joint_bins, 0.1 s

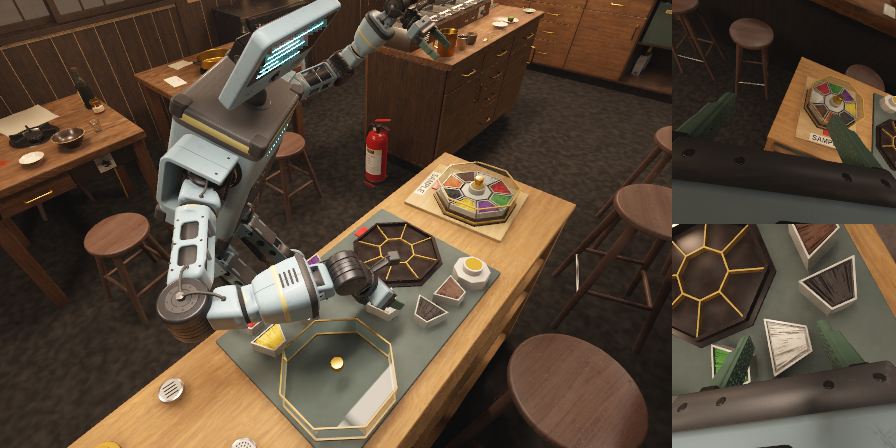R joints 91 73 -66 108 -86 57 -18, 534 -324 85, 38 45 -81, 75 -66 -1, 76. L joints 101 65 -24 85 -98 84 -6, 590 497 382, 78 -25 -57, -30 -95 1, 110. Torso joints 401. Base. Camera 572 -904 855, -19 71 -68, 97 23 -4

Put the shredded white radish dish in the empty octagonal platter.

128 128 128 128 128 128 128 177 128 128 128 128 128 128 128 255 128 128 128 128
